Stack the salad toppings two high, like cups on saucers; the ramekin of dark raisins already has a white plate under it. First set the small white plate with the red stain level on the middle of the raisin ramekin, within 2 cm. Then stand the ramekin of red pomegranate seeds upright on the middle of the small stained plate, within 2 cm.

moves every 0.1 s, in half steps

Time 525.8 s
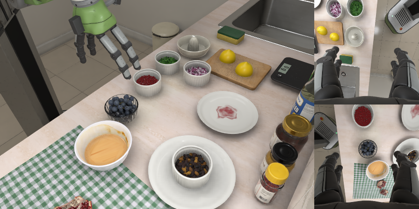C544 R468586376512599503581492443126t518426647i518574647m482574647r482426647e410556423 L517570481501599485421510561126t518574647i518426647m482426647r482574647e446528517

R497498503 L497498503
R507500504499490498500t500506500i500494500m500494500r500506500
R525502507496476493500t500512500i500489500m500489500r500511500
R538504508493464492500t500511500i500489500m500489500r500511500
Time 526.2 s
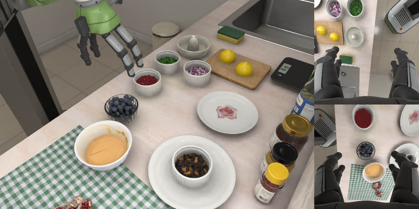C544 R471586377514599502587488452113t518435647i518565647m482565647r482435647e411557423 L517570481501599485421510561126t518574647i518426647m482426647r482574647e447528517

R540506509493460490500t500509499i500490499m500490499r500510499
R540506509490456488500t500506500i500489500m500489500r500511500e516512497
R540508509488452487500t500505500i500489500m500489500r500511500e509508502
R543508510485446486500t500505500i500488500m500488500r500512500e511512501 Le502496499
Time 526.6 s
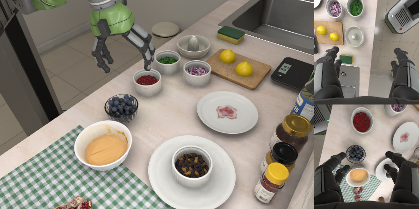C544 R480588378521598501596479483092t518444647i518552647m482552647r482448647e413559422 L518570481501599485421510561126t518574647i518426647m482426647r482574647e446528517

R545510510483440484500t500507500i500489500m500489500r500511500
R545512512479438485500t500508500i500489500m500489500r500511500
R545512510475438486500t500508500i500488500m500488500r500512500
R543514510473440487500t500509500i500488500m500488500r500512500
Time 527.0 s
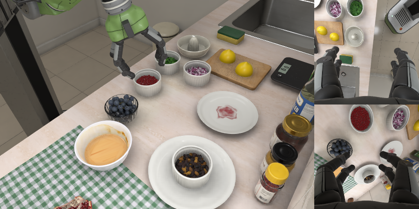C544 R490591380530595498591471529068t518454647i518537647m482537647r482463647e415563423 L517570481501599485421510561126t518574647i518426647m482426647r482574647e446527517

R543514510471440488500t500509500i500488500m500488500r500512500
R540514509469440488500t500509500i500488500m500488500r500512500
R538514510468442489500t500511500i500494500m500494500r500506500
R536514508464444492500t500512500i500494500m500494500r500506500
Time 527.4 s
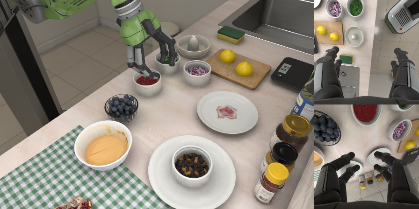C544 R500594381539592493568476569043t518467647i518526647m482526647r482474647e416567425 L517570481501599485421510561126t518574647i518426647m482426647r482574647e446528517

R536516510462444492500t500512500r500503500
R534516511461444495500t500503499i500492498m500492498r500508498
R534518511460446497500t500511497i500481494m500481494r500519494
R534516509458448500500t500503499i500498499m500498499r500503499
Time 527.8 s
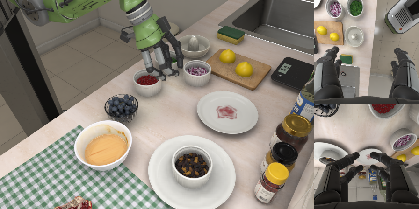C544 R508598383546587485534498594018t518479645i518513644m482513644r482487644e416571428 L517570481501599485421510561126t518574647i518426647m482426647r482574647e446528517

R532518509456448500500t500509498i500494498m500494498r500506498
R532518509455448503500t500498502i500511503m500511503r500489503
R532520509456450505500
R532520509454452507500i500508502m500508502
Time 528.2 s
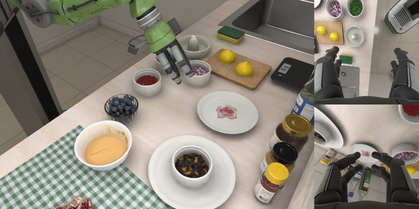C544 R515602384551582476499529596027t518478647i518521646m482521646r482479646e416573431 L517570481501599485421510561126t518574647i518426647m482426647r482574647e446527517

R529520508452454508500t500498500r500497501
R529522508453456510500
R528520509453460512500
R525520507456464513500
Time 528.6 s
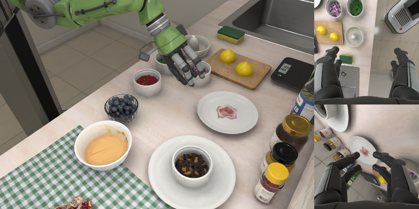C544 R522607385554577465468557576030t518477646i518523646m482523646r482477647e417575433 L517570481501599485421510561126t518574647i518426647m482426647r482574647e446528517

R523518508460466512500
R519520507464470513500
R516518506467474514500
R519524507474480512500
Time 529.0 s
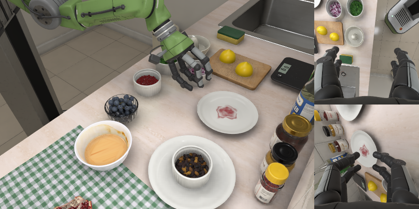C544 R526611386555572458448569551030t518477646i518523646m482523646r482477647e418577435 L517570481501599485421510561126t518574647i518426647m482426647r482574647e446528517

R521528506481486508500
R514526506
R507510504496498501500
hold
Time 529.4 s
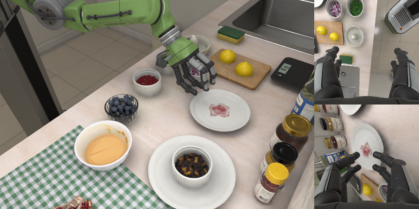C544 R529615386555571456444570544030t518477646i518523646m482523646r482477647e420577435 L518570481501599485421510561126t518574647i518426647m482426647r482574647e446528517

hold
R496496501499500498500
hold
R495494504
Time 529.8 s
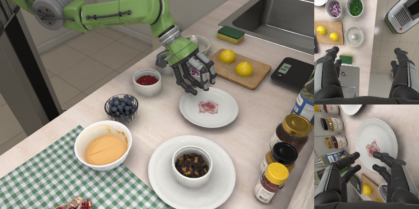C544 R529615386555571456445571544030t518477646i518523646m482523646r482477647e420577435 L517570481501599485421510561126t518574647i518426647m482426647r482574647e446528517

R486480515500506500500
R472468527500514500500
R459472539499522498500
R452490543499528498500
